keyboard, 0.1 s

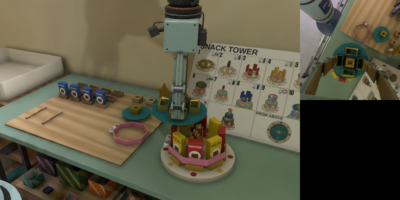R 70 373 720, -2 100 2, 17 -2 99, 114. Camera 551, -2 45 89, 100 4 0

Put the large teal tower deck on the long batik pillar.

> d14 f3 s7 e1 x3
